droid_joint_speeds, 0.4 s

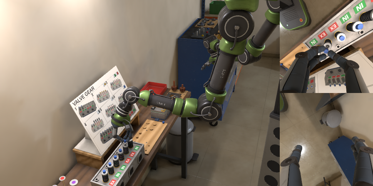R joints 20 21 71 -13 -113 -19, 559 -413 960, 27 -10 -96, 96 -1 27, 126, tips 0 -75 146, 12 74 147, -12 74 147. L joints 34 6 99 -21 -73 -146, 448 512 1006, -2 -4 -100, 37 93 -4, 4, tips 0 12 145, 12 -11 147, -12 -6 146. Torso joints 813. Base. Camera -413 1164 1867, 64 -58 -50, -70 -71 -8

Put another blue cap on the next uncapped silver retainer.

[0.00, 0.00, 0.00, 0.00, 0.00, 0.00, 0.00, 0.000, 0.000, 0.000, 0.000, 0.000, 0.000, 0.000, 0.000, 0.000, 0.00, 0.00, -0.01, 0.00, 0.01, 0.00, 1.00, 0.000, 0.000, 0.000, 0.000, 0.000, 0.000, 0.000, 0.000, 0.000, 0.000, 0.000, 0.000, 0.000]
